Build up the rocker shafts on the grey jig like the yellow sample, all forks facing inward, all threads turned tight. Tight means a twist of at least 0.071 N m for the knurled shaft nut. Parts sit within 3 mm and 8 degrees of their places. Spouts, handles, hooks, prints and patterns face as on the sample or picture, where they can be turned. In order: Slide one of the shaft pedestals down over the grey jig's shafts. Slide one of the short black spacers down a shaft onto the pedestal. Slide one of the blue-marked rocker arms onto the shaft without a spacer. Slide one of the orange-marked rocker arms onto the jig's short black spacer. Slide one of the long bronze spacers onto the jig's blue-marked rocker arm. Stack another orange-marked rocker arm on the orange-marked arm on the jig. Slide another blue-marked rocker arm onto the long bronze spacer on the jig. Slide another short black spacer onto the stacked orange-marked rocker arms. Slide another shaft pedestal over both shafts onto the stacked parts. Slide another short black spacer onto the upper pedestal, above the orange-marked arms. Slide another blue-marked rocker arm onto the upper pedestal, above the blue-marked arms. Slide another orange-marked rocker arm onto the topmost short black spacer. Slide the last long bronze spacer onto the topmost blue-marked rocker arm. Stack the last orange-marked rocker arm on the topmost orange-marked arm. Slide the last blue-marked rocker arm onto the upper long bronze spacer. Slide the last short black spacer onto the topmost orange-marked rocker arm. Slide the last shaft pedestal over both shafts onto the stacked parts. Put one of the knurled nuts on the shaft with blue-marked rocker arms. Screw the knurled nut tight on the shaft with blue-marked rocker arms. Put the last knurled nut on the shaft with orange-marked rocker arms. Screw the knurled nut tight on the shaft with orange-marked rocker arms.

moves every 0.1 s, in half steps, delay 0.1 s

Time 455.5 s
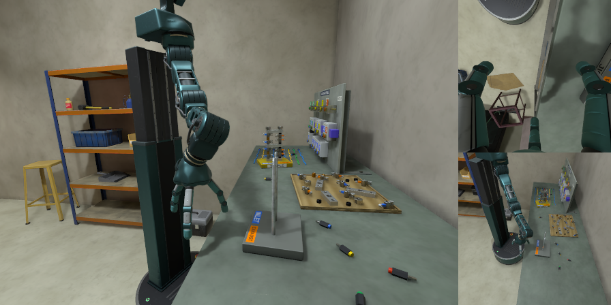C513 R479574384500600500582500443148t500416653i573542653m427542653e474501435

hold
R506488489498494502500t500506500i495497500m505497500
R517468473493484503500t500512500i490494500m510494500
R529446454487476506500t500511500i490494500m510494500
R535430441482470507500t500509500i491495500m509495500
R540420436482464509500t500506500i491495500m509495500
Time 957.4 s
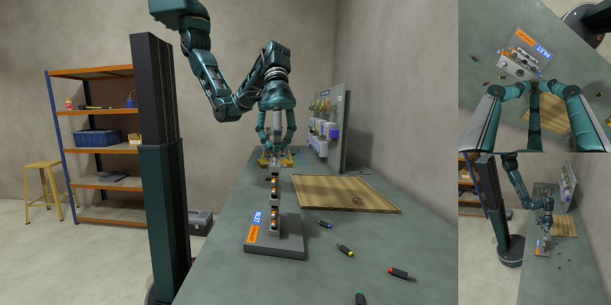C513 R534530390501600501527499596016t500484652i514508652m486508653e504505452

R500492500
R500492500502470502500
R500494502500414502500
R498498502500388500500
R498500502500386500500
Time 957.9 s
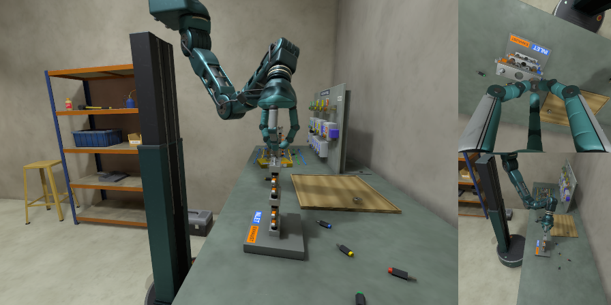C513 R534529389500600501532499595017t500484653i514508653m485508653e505505451

R498500500498422500500
hold
R500502498500494498500
hold
hold
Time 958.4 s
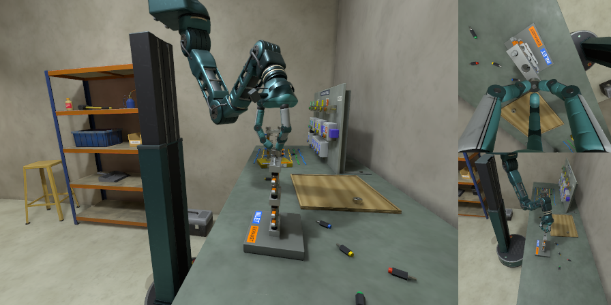C513 R534529389500600500475500597017t500484653i514508653m485508653e500508452

hold
hold
R500508500
R502516500500508500500
R502512502502550500500
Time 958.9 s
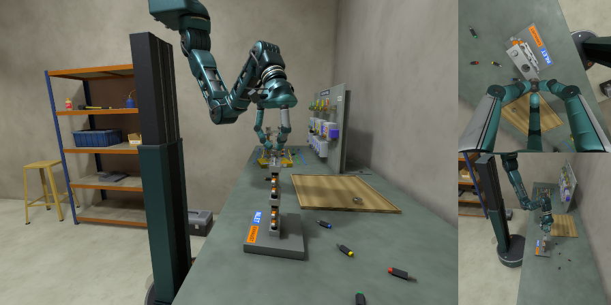C513 R534529389500600500475500597017t500484653i514508653m485508653e500508453

R500508502502594500500
R502508500502614502500
R502506500502612502500i500500499
R500498500500572502500
R500492500500518502500m500500499
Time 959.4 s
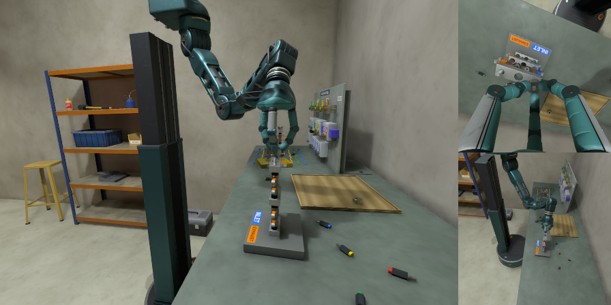C513 R534530389501600501550499586017t500484653i514508653m486508653e507503450

R500492500502456500500
R500494502502408500500
R498498502500386500500m500500501
R498502502498390500500m500500501
R498510500498430500500
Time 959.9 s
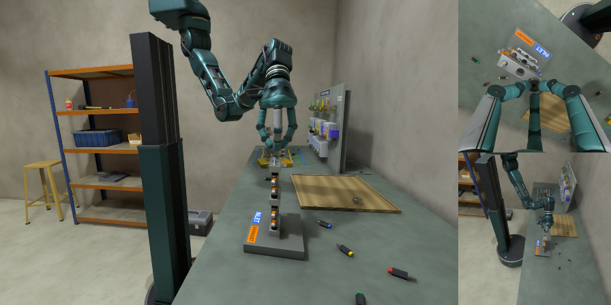C513 R534528390500600501507499600016t500484653i514508652m486508652e503506452

R500516498498484500500
R502512500500546500500
R502510502502594500500
R502510500502616500500i500500501
R502508500502614500500
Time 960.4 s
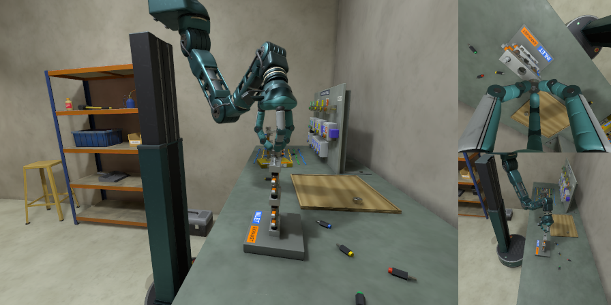C513 R534530390500600500510500600016t500484652i514508652m486508653e503507452

R500500500500572502500t500499501
R500492500500520502500
R500492500502458500500
R498494500502408500500t500499500
R498498502500388500500
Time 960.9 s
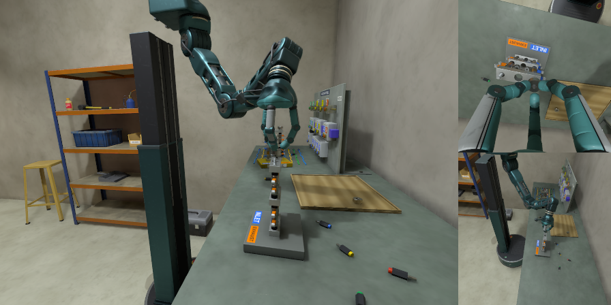C513 R534529389500600501547499589017t500483653i514508653m486508653e507503450

R498502502498390500500t500500499
R498510500498432500500
R500516498500484500500
R502512500502546500500
R502508500502594500500
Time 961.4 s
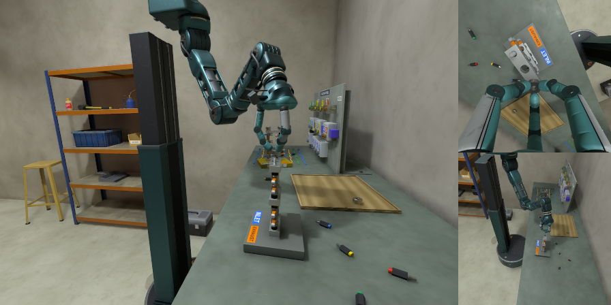C513 R534530389500600500478500598016t500484652i514508653m486508652e500508453

R502508500500616500500
R500506500500612502500t500500501i500500499
R500498498500572502500
R500492500500520502500
R500492500500458502500
